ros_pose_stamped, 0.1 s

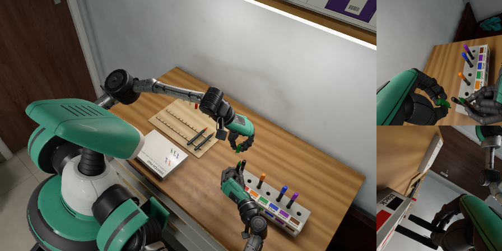R 498 -259 127, 89 42 -16, -42 91 4, 8, tips 15 35 125, 23 58 126, 6 59 125, -11 43 56, -22 42 51. L 511 -235 245, 0 1 -100, -73 68 1, 6, tips 15 -37 125, 24 -59 126, 6 -56 125, -10 -43 56, -22 -42 51. Base. Camera -3 -497 970, 48 46 -75, 71 -71 2
right_pose: {position: {x: 0.4980, y: -0.2593, z: 0.1265}, orientation: {x: -0.151, y: 0.745, z: 0.153, w: 0.631}}
right_gripper: {position: 0.0080}
right_thumb: {thumb_x: 0.0148, thumb_y: 0.0355, thumb_z: 0.1248}
right_index: {index_x: 0.0231, index_y: 0.0582, index_z: 0.1259}
right_middle: {middle_x: 0.0063, middle_y: 0.0588, middle_z: 0.1249}
right_ring: {ring_x: -0.0105, ring_y: 0.0429, ring_z: 0.0556}
right_little: {little_x: -0.0221, little_y: 0.0415, little_z: 0.0507}
left_pose: {position: {x: 0.5110, y: -0.2345, z: 0.2451}, orientation: {x: -0.399, y: 0.917, z: 0.005, w: 0.002}}
left_gripper: {position: 0.0063}
left_thumb: {thumb_x: 0.0153, thumb_y: -0.0365, thumb_z: 0.1246}
left_index: {index_x: 0.0239, index_y: -0.0594, index_z: 0.1257}
left_middle: {middle_x: 0.0064, middle_y: -0.0562, middle_z: 0.1248}
left_ring: {ring_x: -0.0101, ring_y: -0.0429, ring_z: 0.0563}
left_little: {little_x: -0.0219, little_y: -0.0416, little_z: 0.0513}
base: {forward: 0.0000, left: 0.0000, turn_left: 0.000}

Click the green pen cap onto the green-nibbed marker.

right_pose: {position: {x: 0.4979, y: -0.2585, z: 0.1241}, orientation: {x: -0.151, y: 0.746, z: 0.152, w: 0.630}}
right_gripper: {position: 0.0000}
right_thumb: {thumb_x: 0.0177, thumb_y: 0.0518, thumb_z: 0.1195}
right_index: {index_x: 0.0214, index_y: 0.0483, index_z: 0.1226}
right_middle: {middle_x: 0.0055, middle_y: 0.0524, middle_z: 0.1219}
right_ring: {ring_x: -0.0108, ring_y: 0.0432, ring_z: 0.0552}
right_little: {little_x: -0.0217, little_y: 0.0415, little_z: 0.0507}
left_pose: {position: {x: 0.5088, y: -0.2400, z: 0.2426}, orientation: {x: -0.395, y: 0.919, z: 0.001, w: -0.003}}
left_gripper: {position: 0.0000}
left_thumb: {thumb_x: 0.0161, thumb_y: -0.0437, thumb_z: 0.1223}
left_index: {index_x: 0.0229, index_y: -0.0541, index_z: 0.1238}
left_middle: {middle_x: 0.0063, middle_y: -0.0540, middle_z: 0.1238}
left_ring: {ring_x: -0.0102, ring_y: -0.0431, ring_z: 0.0561}
left_little: {little_x: -0.0212, little_y: -0.0408, little_z: 0.0520}
base: {forward: 0.0000, left: -0.0001, turn_left: 0.000}
